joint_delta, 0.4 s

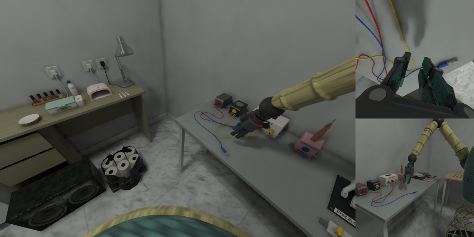R joints 145 16 14 118 -14 -17 116, 692 -131 93, 20 30 -93, -96 24 -13, 28. Torso joints 547. Base. Camera 131 27 604, 72 24 -65, 32 -95 0

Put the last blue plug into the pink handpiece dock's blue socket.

R522329473510667454705500 B500500500
